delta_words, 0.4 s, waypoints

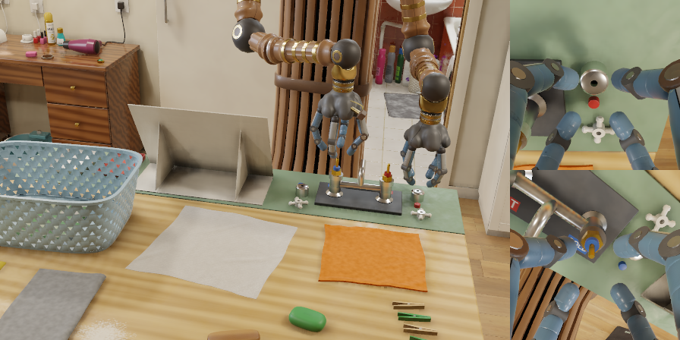R 260 732 1649, 0 100 1, -93 -1 36, 59, tips 0 -39 179, 40 -1 179, 0 39 179, -39 0 179. L 518 820 1644, 0 100 0, 83 0 56, 53, tips 0 37 178, 36 0 178, 0 -36 179, -37 0 179. Base. Camera 899, 1 44 90, 100 -2 0

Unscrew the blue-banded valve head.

R right 4 down 5 near 1 tipnear 1 cw 6 open 1t500499500i500500500m500501500r499500500 L away 1 open 1t500501500i500500500m500499500r500500500 B500500500
